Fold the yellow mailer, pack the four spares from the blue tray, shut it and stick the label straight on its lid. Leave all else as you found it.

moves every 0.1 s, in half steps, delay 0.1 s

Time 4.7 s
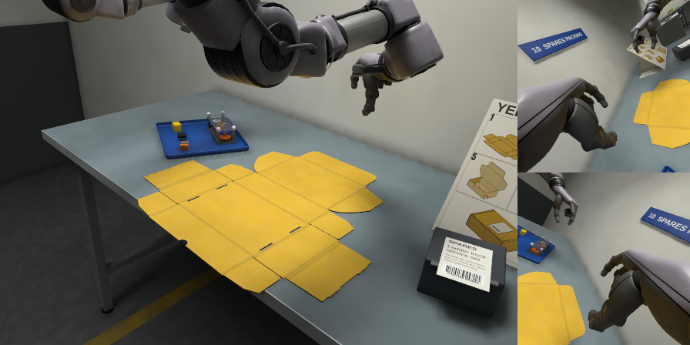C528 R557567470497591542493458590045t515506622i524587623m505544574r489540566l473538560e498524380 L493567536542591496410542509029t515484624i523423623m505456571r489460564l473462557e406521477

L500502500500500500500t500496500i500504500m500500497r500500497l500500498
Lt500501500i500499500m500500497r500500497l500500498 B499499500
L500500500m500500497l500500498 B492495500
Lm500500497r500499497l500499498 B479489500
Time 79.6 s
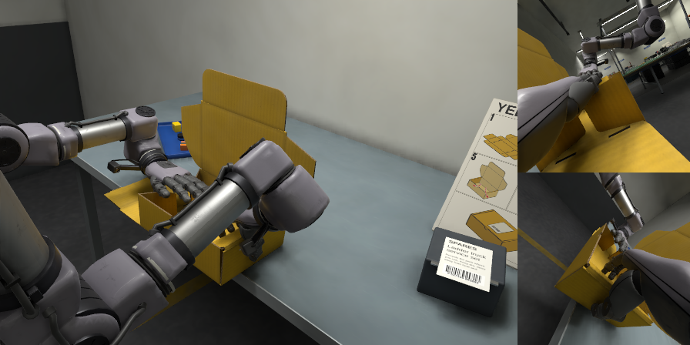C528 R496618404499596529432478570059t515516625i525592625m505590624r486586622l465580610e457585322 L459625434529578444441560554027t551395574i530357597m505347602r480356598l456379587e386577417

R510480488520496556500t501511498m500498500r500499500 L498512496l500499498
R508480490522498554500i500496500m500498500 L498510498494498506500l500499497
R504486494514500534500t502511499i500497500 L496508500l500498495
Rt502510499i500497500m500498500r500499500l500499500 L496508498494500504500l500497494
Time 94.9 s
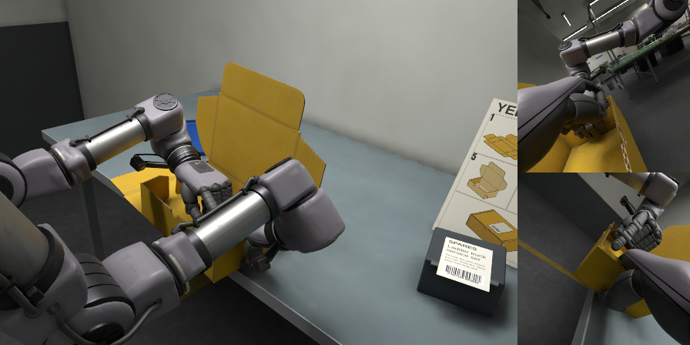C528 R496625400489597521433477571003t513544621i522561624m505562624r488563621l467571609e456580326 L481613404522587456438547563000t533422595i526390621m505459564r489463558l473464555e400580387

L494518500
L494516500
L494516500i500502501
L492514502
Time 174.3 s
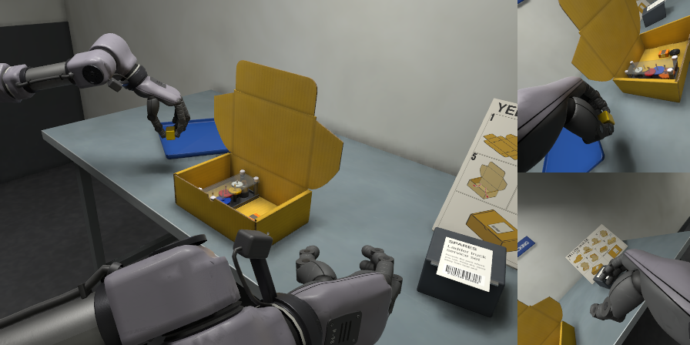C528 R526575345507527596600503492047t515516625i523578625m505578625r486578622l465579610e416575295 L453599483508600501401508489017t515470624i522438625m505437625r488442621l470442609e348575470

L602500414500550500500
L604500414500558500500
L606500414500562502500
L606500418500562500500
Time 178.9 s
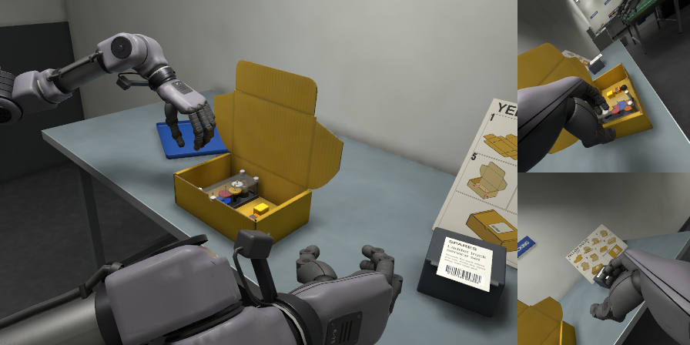C528 R526575345507527596600503492045t515517625i523577625m505578625r487577622l465579610e416575295 L460595468515598490413517546033t515477624i523428625m505429625r487428621l467427609e355571476

R506498504500498500500t500505500i500495500m500495500r500495500l502492500 L534476482450472508500t500498500
R504500506t500504500i500495500m500495500r500495500l501497500 L540470476436466510500t500495499m500502500
R502504510t500501500i500499500m500501500l501498500 L540468476430464512500t500502500m500501500
R502504510500498500500t500507499i500496500m500499500 L540470476428462512500t500502500
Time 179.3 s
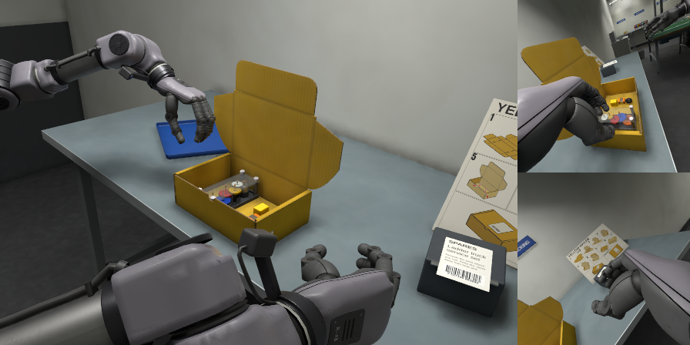C528 R526576346506527596600503493032t515523625i523570625m505571625r487571622l467571610e417575297 L466590463514588456405524518027t515473624i522431625m505431625r487431621l467430609e358570478

R502500508t500501500i500499500m500499500 L540472472430462510500
R502500508t500504499i500497499m500499500 L540472470430462510500
R502504508500498500500t500498500i500501500m500498500 L538472470430462510500
R502504508i500501500 L538472470430464510500
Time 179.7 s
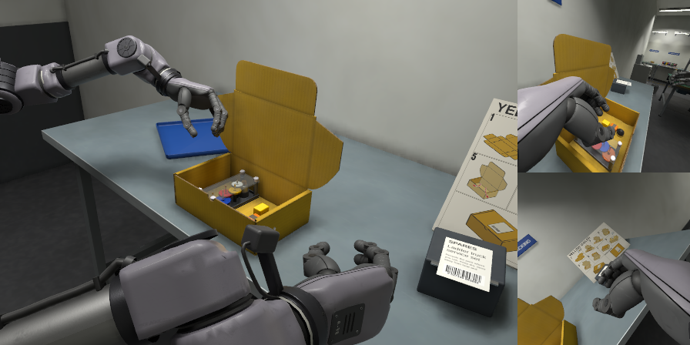C528 R527576348505527596600503494027t515527624i522568625m505571625r487569622l467570610e418575299 L475582455526557422403515479029t515475624i522431625m505431625r487431621l467430609e360574473

R502500506 L530478474444470508500
R502500506 L520486480460478506500
R500502504 L510492490478488504500
hold
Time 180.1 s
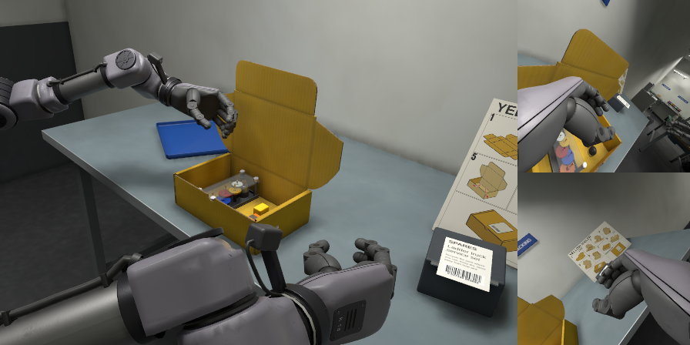C528 R527576350504527596600503495029t515525624i522569625m505569625r487569622l467570610e419575300 L481577450540527412409498458029t515475624i522431625m505431625r487431621l467430609e360578465

hold
hold
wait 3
R502498500
hold
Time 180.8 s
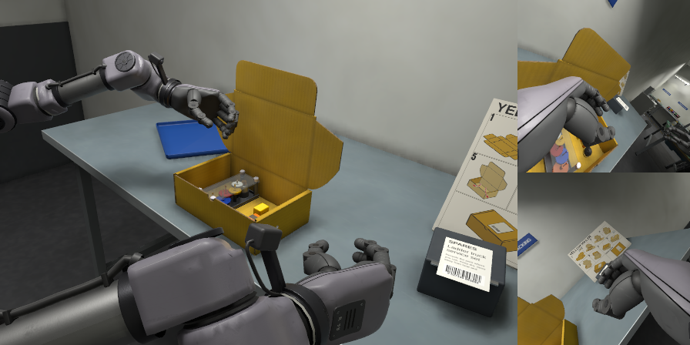C528 R527576350504527596600503495029t515525624i522569625m505569625r487569622l467570610e419575300 L482576450540526412410497458029t515475624i522431625m505431625r487431621l467430609e360578465

hold
hold
B501498503
B503494512
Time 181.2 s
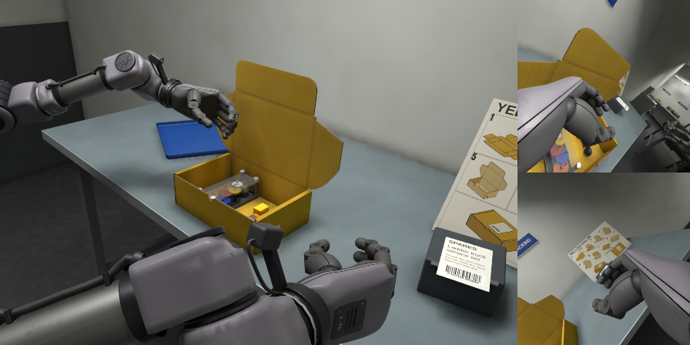C528 R527576350504527596600503495029t515525624i522569625m505569625r487569622l467570610e419575300 L482576450540526412410497457029t515475624i522431625m505431625r487431621l467430609e360578465

B505488526
L502500498 B508481539
B511476551
B514471561
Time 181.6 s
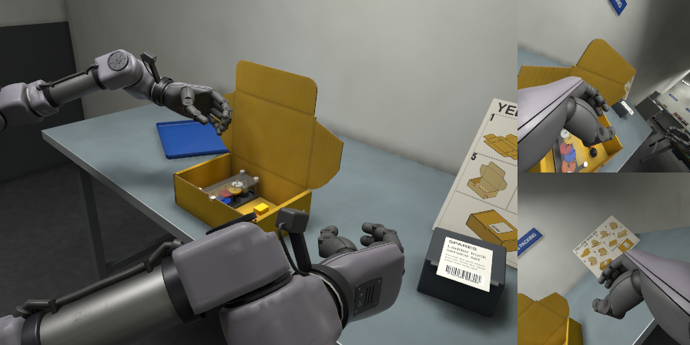C528 R533576362494527596600503506029t515525624i522569625m505569625r487569622l467570610e431575300 L477576457550527417415497448029t515475624i522431625m505431625r487431621l467430609e355578458

B516468568
B518465574
B518464576
B518464577
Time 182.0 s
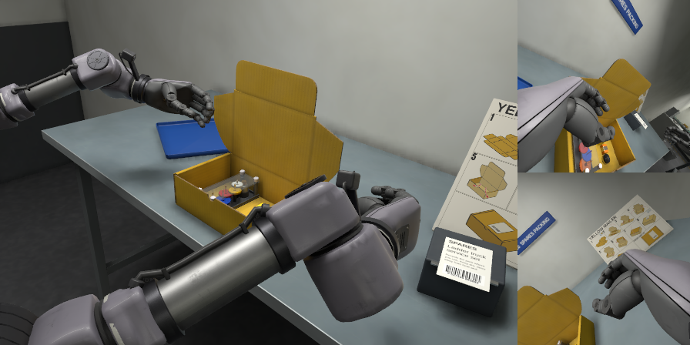C528 R542576387473526593596503527029t515525624i522569625m505569625r487569622l467570610e455574305 L466576468566527430428497431029t515475624i522431625m505431625r487431621l467430609e347578443

B517466572
B515469566
B513472560
B511477551
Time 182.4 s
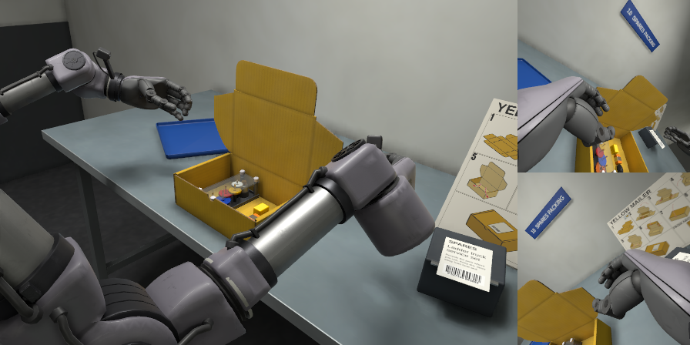C528 R544576412455527585589503546029t515525624i522569625m505569625r487569622l467570610e476574314 L454576476579526445444497418029t515475624i522431625m505431625r487431621l467430609e342578427

B509482538
B506488525
B502494512
hold
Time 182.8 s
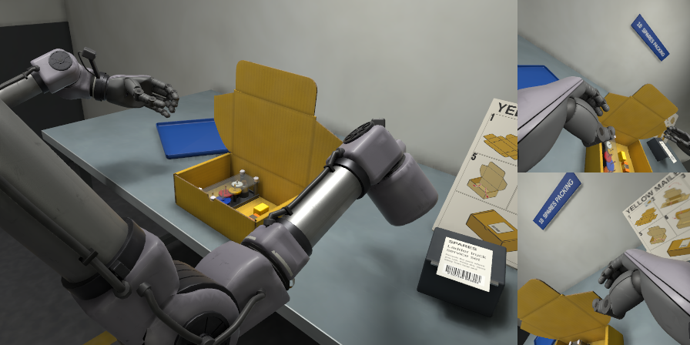C528 R544576423448527581585503553029t515525624i522569625m505569625r487569622l467570610e484574319 L449576478583526452451497413029t515475624i522431625m505431625r487431621l467430609e341578420

hold
hold
hold
hold
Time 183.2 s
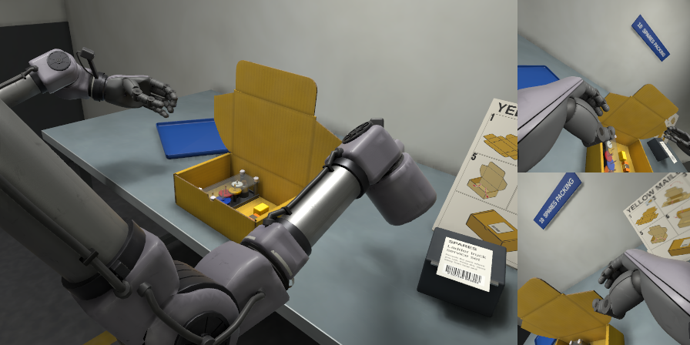C528 R544576422448527581585503553029t515525624i522569625m505569625r487569622l467570610e484575319 L449576478583526451450497413029t515475624i522431625m505431625r487431621l467430609e341578421

hold
R500502502 L538502532500498500500
R500504504 L576504564502496500500
R504504508502502498500 L598500578502496498500
R502504506 L586502570
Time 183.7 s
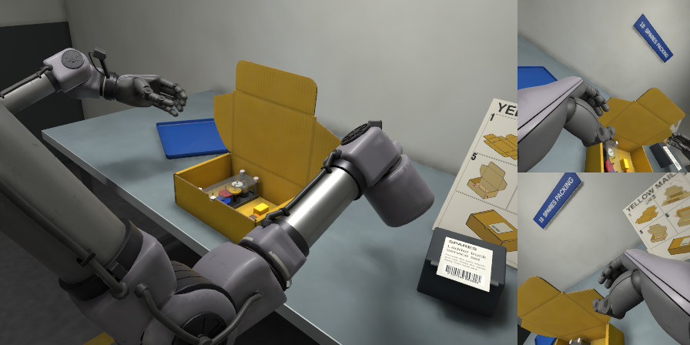C528 R544577423448527582585503553029t515525624i522569625m505569625r487569622l467570610e484575320 L459577487584526453452498412029t515475624i522431625m505431625r487431621l467430609e359578426

R496506502 L550504542
L516502514
hold
hold
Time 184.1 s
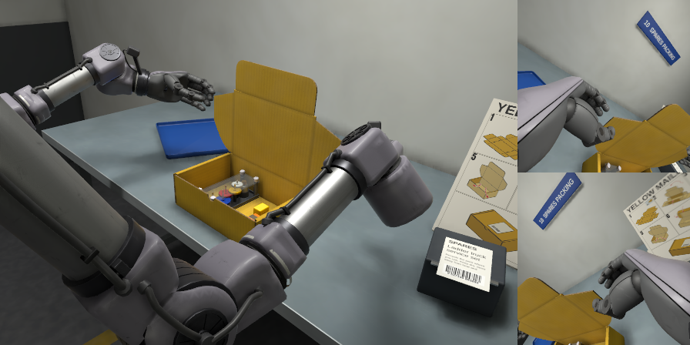C528 R544578424449526582585502552029t515525624i522569625m505569625r487569622l467570610e483575320 L469577494585526453452498412029t515475624i522431625m505431625r487431621l467430609e368576429

R492502512t500501500i500499500m500499500r500498500l500498500 L514504494i500501500m500502500r500501500l500502500
R482508524500502502500t500504500i500496500m500496500r500495500l501495500 L528508488t500496500i500504500m500505500r500504500l501505500
R478510532500504502500m500496500 L534510482500498500500i500504500
R478510532500504500500t500504500i500495500m500496500r500495500l501494500 L532512482500496502500i500505500m500505500r500504500l501505500
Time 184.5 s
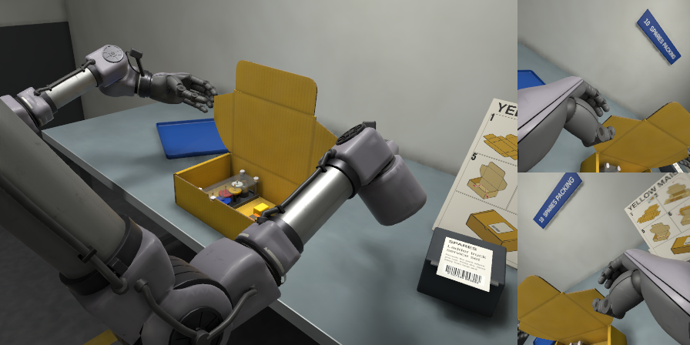C528 R542579427450526582586503551025t515527624i522567625m505567625r488566622l468567610e480576324 L472578493585526454453498412025t515474624i522433625m505434625r487433621l468433609e373577426

R484508524498506498500t500503500i500495500m500495500r500496500 L524508486500494502500t500497500i500505500m500504500r500504500l501504500
R490506514498508500500t500503500i500495500 L516504490500492500500t500497500r500504500
R494502506t500503500m500497500r500498500 Lt500497500
R498502500500502500500t500505499i500497499l500499500 Lt500499500
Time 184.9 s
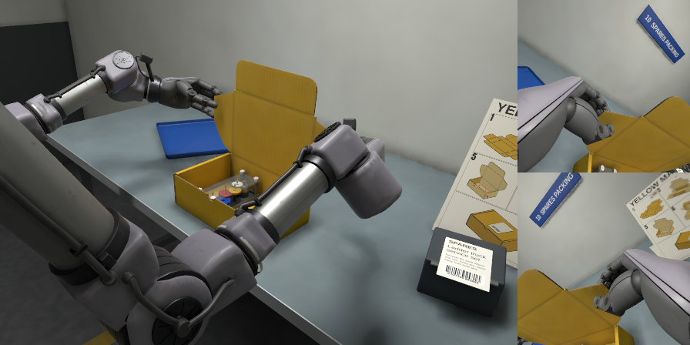C528 R539580431453527584588503548016t515531624i522561625m505562625r488562622l469563610e475577328 L477580490587527458457498410016t515470624i522439625m505439625r488438621l469438609e376578422

Rt499500500i500499500 L500500500t500495499i500504499m500502499
Rt500502500i500499500m500498500r500498500l500498500 Lt499500500i500501500m500501500l500502500
Rt500502501i500497501m500495501r500495500l501495500 Lt500497500i500504500m500504500r500504500l501505500
Ri500496500m500495500r500495500l501494500 Lt500498501i500503501m500504501l501506500
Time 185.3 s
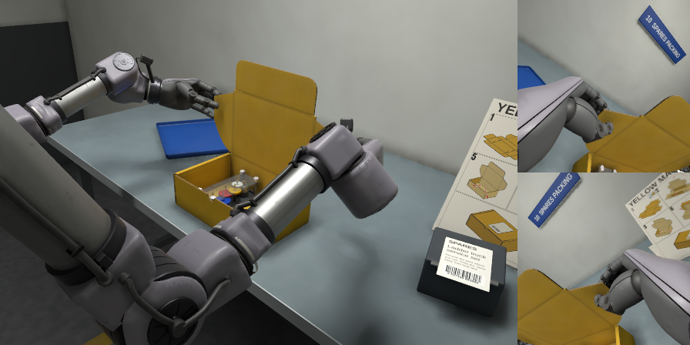C528 R539580431454527585588503547011t515533624i522560625m505560625r488560622l469561610e475578328 L477580490587527458457498410011t515467624i522441625m505440625r488439621l469439609e376578422

Rt500504500i500495500m500495500r501494500l501493499 Lt500497500i500504500m500505500r500504500l501506500
Rt500505500i499494500m500494500r501494500l501494499 Lt500496500i500505500m500505500r500505500l501506500
Rt500503500m500495500r500499499 Lt500496500i499506500m500506500
Rt501507498i500497499m500499499r500497499l501497500 Lt500496500r500505500
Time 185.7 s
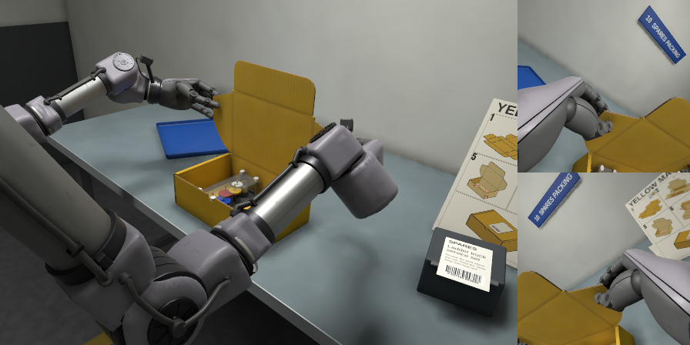C528 R539580431454527585588503547002t515536625i521554626m505554626r489555623l471553609e475578328 L477580490587527458457498410003t515464624i521446626m505446626r488444622l471446610e376578422

Rt502518493i500493496m500497497r500495498 Lt501495498i500503498m500501499r500501500l501503500
Rt503527488i499489494m500495496r500495498 Lt502484494i499507496m500503497r500503499
R500500500t503526488i499488494m500493496r500494498 Lt503474489i499511494m500506496r500504498
Rt503526488i499487494m500492496l500499500 Lt503474488i499512494m500507496
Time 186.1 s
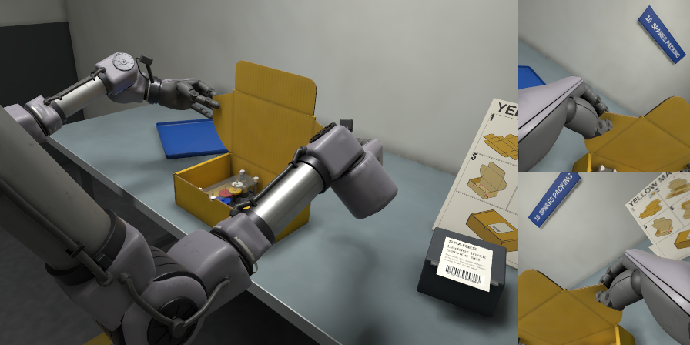C528 R538580432454527585588503547000t515540624i521552625m505554625r489555622l471551609e475578328 L477580490587527458457498410000t515462624i521448625m505447625r489445622l471450610e376578422

Li499514494m500509496l500502500
Rl500499500
Lr500505498
Ll500503499
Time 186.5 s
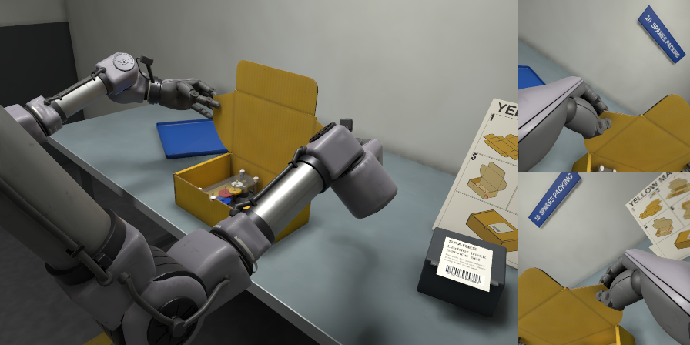C528 R538580432454527585588503547000t515540624i521552625m505553625r489555622l471550609e475578328 L477580490587527458457498410000t515460623i521448625m505447625r489446622l472451610e376578422

R500500498500504500500 L498500500500496500500
R494500496500522500500 L496500494500478502500
R486500490498540500500 L492500486500460502500
R478500484500544500500 L486500476500456500500
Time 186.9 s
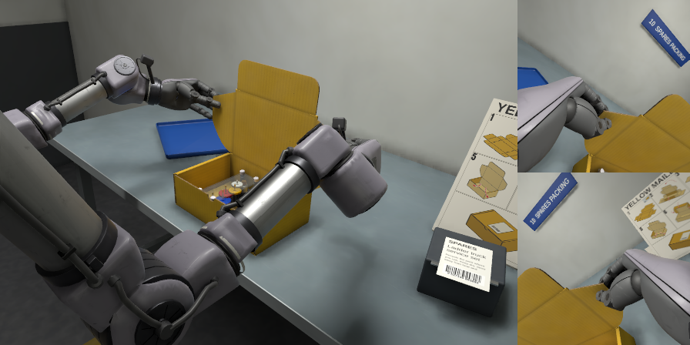C528 R538580431467527590594503534000t515540624i521552625m505553625r489555622l471550609e466581329 L477580489592528471471498404000t515461623i521449625m505448625r489446622l472452609e378581413

R476500484500538500500r500494497 L486500474500462500500
R476500488500522500500 L490500474498476500500
R474500490 L492498474
R474500494502500502500 L494500472498500496500t504475489m500509495r500506497l499500500
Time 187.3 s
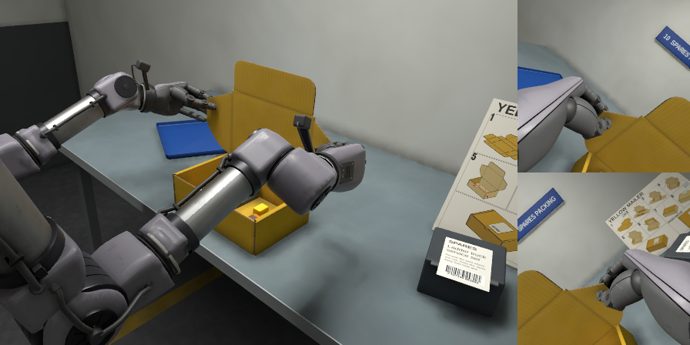C528 R533580428484528595599502517000t514540624i521552625m505554625r489555622l471550609e452584331 L474580485595528489489498401000t515460623i521449625m505447626r489445622l472453609e381583398

R472500498504496502500 L500500472498504494500
R472502504510496502500 L506500474498506490500
R476500506514496502500t505525489i499486494r500497499 L508500474498506486500t504476489i499515493m500510495r500504499l498496501
R478502508514496504500 L508502476496504484500r500502499l498495502
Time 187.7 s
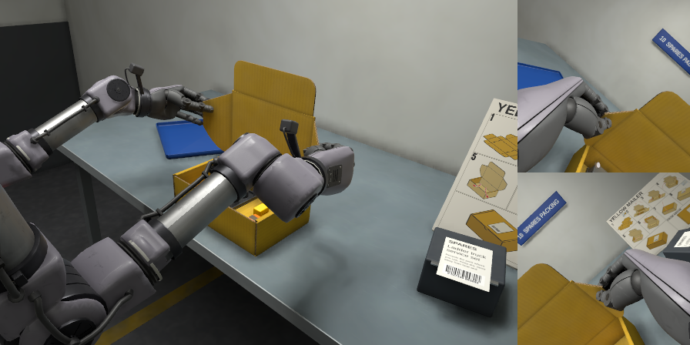C528 R528580427482522596598502518000t515539624i521552625m505552624r489551620l471550609e448584329 L473580480596523486486498401000t515460623i521448625m505448625r489448621l473457607e379584394

R480502508512496504500 L510502480496502484500l497493502
R486502508510498502500 L510502486l497492503
R490502508504498502500 Lm500509496r500499501l500499500
hold
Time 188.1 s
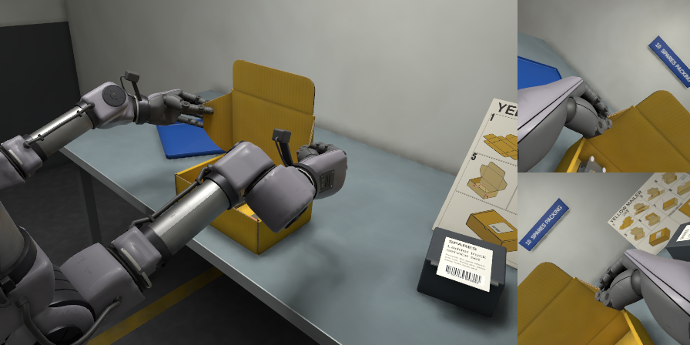C528 R526580427482516597598501518000t516539624i521553625m505553624r489551620l471550609e445585328 L473580477598517487487498401000t516462624i521448625m505448625r489449620l471450609e378585392

Rt503527487i499485493r500501500
R492500508502496502500t502521491i499489495m500494498 L508500492498504496500t502480492i499511495m500507497r500501500l499500500
R486502502508494504500t501507498i500496499m500498500r500500501 L504502484498504492500t501493498i500504499m500502499r500501500
R478504496512494504500t500499500i500501500m500501500r500499500 L498504476498504488500t500501500i500499500m500501500r500500499l500499500
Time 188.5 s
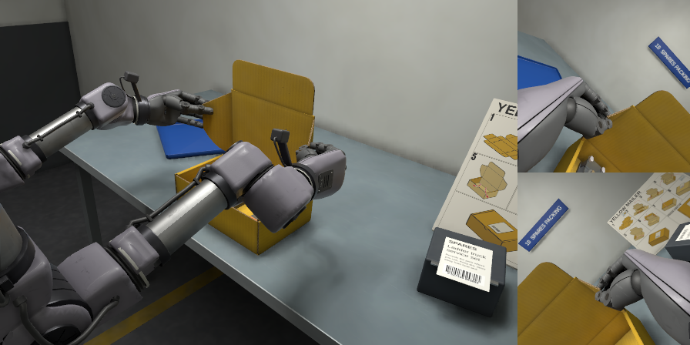C528 R525580427482514597598502518000t516538624i521553625m505554624r489552621l471550609e445585327 L473580477598514487487498401000t516462624i521447625m505447625r489448621l472452609e378585391

R478504496r500500499l500501500 L500504476m500499500r500499500l500498500
R480500502504494502500t500500499r500501499l500502500 L502500482498506496500r500499500
R486498506502492502500i500501500m500500499 L506498486498508498500t500499499i500500499m500500499r500498500l499498500
R486500506502490500500t500500499i500502500m500502500r500503500l499504500 L506500486498508498500t500500499i500498499m500499499r500497500l499496500
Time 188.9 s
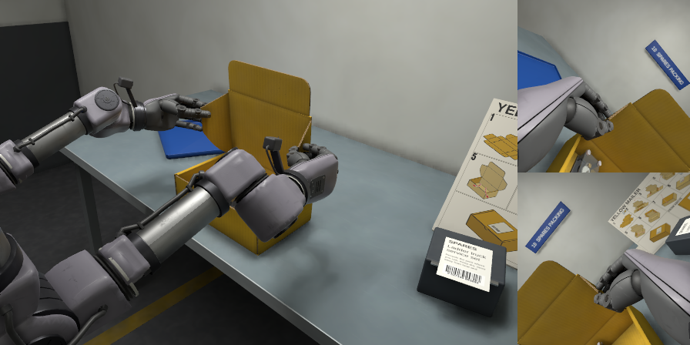C528 R522580426479510597598502520008t515533625i521556625m505557625r489553620l471551609e442585325 L473580473598510484484498401007t515466625i521445626m505444625r489447621l471450609e376585389

R484500504500490500500t500498499i501507500m500506500r499508501l498507500 L506500484498510500500t500503499i501493499m500494499r499493500l498492500
R484500504500488500500t500494499i501511499m500510500r499510501l497515500 L506500484500512500500t500507499i501488499m500490500r499490500l497485501
R486500506500486502500t500489499i501515498m500514499r499513501l498512500 L504500486500514500500t500511499i501485499m500487500r499490500
R488498504500486500500t500489500i502516498m500516499r499513501l497514500 L504500486500516500500t500512500i502483499m500485500r499489501l497487501
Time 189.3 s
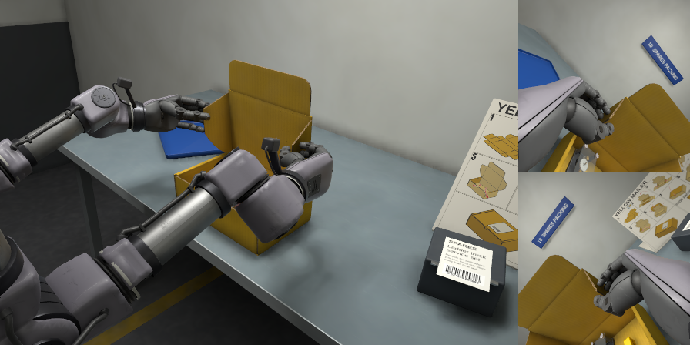C528 R518580427472510596596503528026t515528624i522568625m505568625r488564621l468564609e444586324 L473580470597510477477498403026t515473624i522433624m505432625r488437621l469437609e374585390

R486498504500484500500i501513499m500513500l498510500 L506498486500518498500t500507500i501491500m500488499r499490501l498491500
R486498504500480500500m500508500 L506498486500518498500t500502501i500499501m500492499l498492500
R488498506502478500500 L506498488500520500500m500497500r500496500
R488498506502476500500i500498501m500499501 L510498486500524500500i499506501m500504501
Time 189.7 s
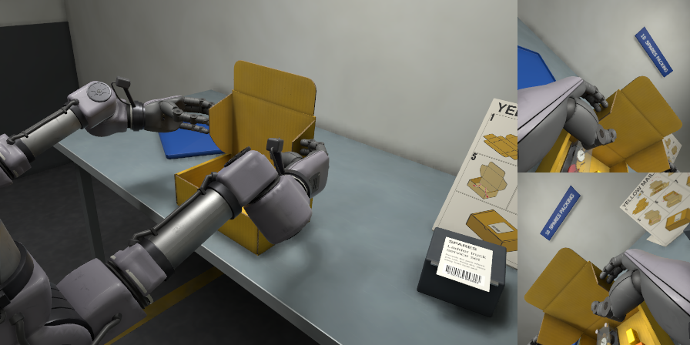C528 R515580427460509591592502540046t515520624i524582624m505582624r487573622l466574609e449586321 L474580466593510465465498406044t515480624i523422625m505420624r487427622l466426610e372586395

R488500510500480500500i500496501m500495501 L510500490500522500500i499506500m500507501
R490500510500484500500i499494501m500492501 L510502492500516500500i499506500
R494500508i499493501 L508500494
Rt500502500i500499501m500501500r500502500l500501500 L504500496t500501500i500502500r500499500l500499500
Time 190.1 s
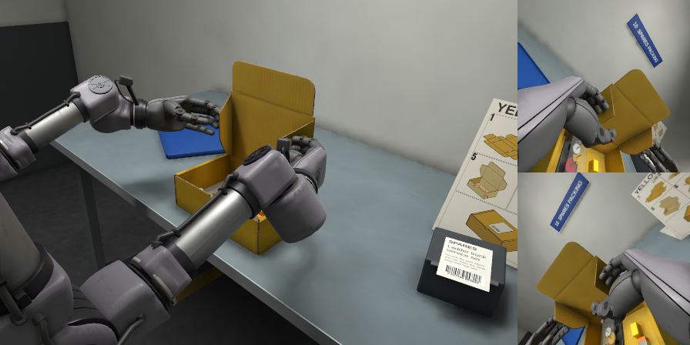C528 R513580429450509586587502550041t515520624i523578625m505575625r487573622l466574609e454585321 L476580464588510454454498411037t515479625i523429625m505426625r487426622l466426610e371585400

R504500484496502498500t500511499i500496500m500500499 L484500502500498504500
R514498464492506496500t501514497i500494499m500498499 L462500514502494508500i500499500m500499500
R528498450490504494500t500508499i500495500m500497500 L448498526506498510500t500503500i500496500m500497500r500498500l500498500
R542500454488494494500t500495501i500499500m500500501r500501500l500501500 L452498538506506512500t500501500i500497500m500499500r500499500l500499500
